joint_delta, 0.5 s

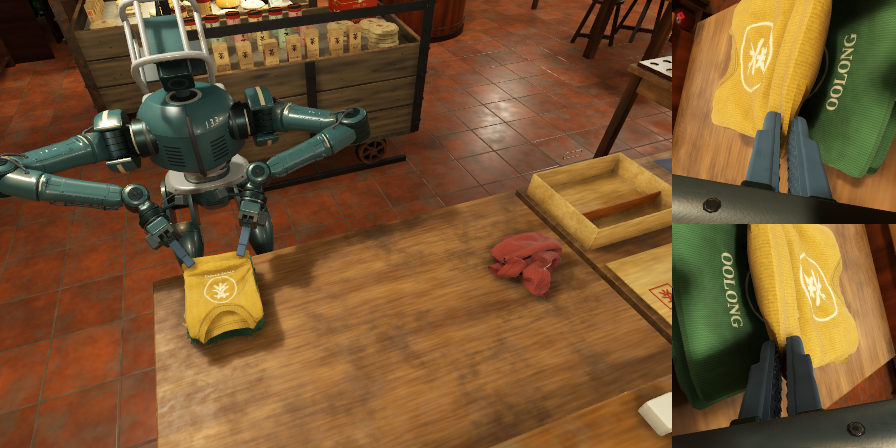R joints 113 46 -118 131 -145 46 13, 477 -69 912, 71 44 -55, 62 -2 78, 6. L joints 103 46 -106 129 -142 52 5, 484 59 912, 71 -43 -56, -62 -1 -78, 7. Torso joints 263. Base. Camera 1263 74 1691, -70 21 -68, 31 95 -2

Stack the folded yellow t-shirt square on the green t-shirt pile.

R443503492543372560555498 L454505479545373537558497 B500500500
